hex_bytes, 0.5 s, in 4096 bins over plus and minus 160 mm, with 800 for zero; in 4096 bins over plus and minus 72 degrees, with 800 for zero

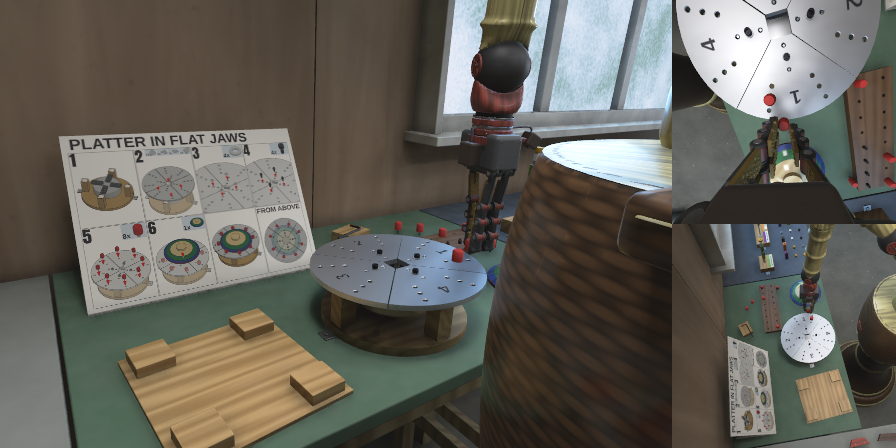R 250 261 731, 0 100 0, -37 0 93, 17. Camera 1202, 1 32 95, 100 -3 0

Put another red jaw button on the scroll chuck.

8678946E68068017DBE39
